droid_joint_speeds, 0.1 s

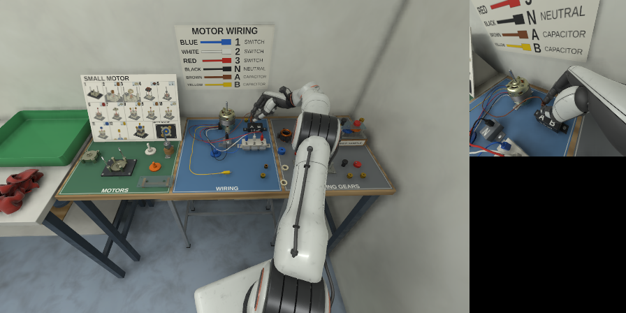R joints 36 62 50 40 73 -65, 805 -262 71, 9 65 -76, 99 -10 3, 0, tips 20 52 177, 23 81 178, 9 64 88, -14 61 80, -31 60 72. Torso joints 500. Base. Camera 18 127 717, 64 -24 -73, -35 -94 0

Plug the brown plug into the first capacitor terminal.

[0.01, 0.01, 0.01, 0.01, 0.00, -0.03, 1.00, 0.000, 0.000, 0.000, 0.000, 0.000, 0.000, 0.000, 0.000, 0.000, 0.000, 0.000, 0.000, 0.000, 0.000, 0.000, 0.000, 0.000, 0.000, 0.00]
